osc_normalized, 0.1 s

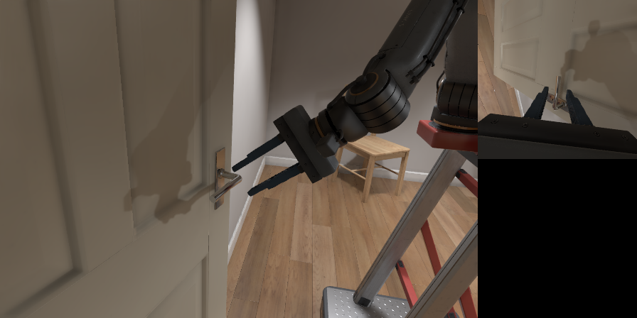R 579 501 1065, 75 -15 -64, 62 -17 77, 46. Camera 484 1087 1332, 18 -92 -36, -98 -21 4

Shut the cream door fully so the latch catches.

[0.036, -0.004, -0.026, 0.000, 0.000, 0.000, 0.28]
